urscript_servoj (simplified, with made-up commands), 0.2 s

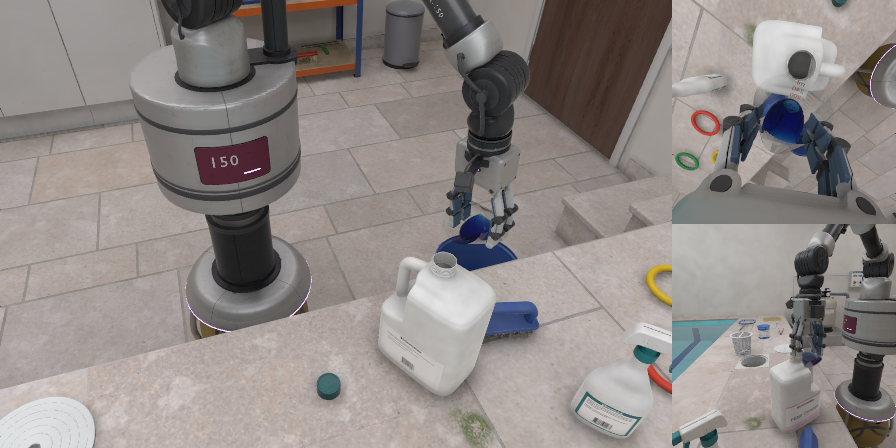R joints -38 54 81 4 40 -78, 485 369 325, 4 9 -100, -92 -39 -7, 67. Torso joints 77. Camera 1025 -65 898, -71 23 -66, 31 95 0
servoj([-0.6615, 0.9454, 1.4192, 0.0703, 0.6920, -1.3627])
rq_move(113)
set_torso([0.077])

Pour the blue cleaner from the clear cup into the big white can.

servoj([-0.6618, 0.9448, 1.4217, 0.0713, 0.6893, -1.3633])
rq_move(121)
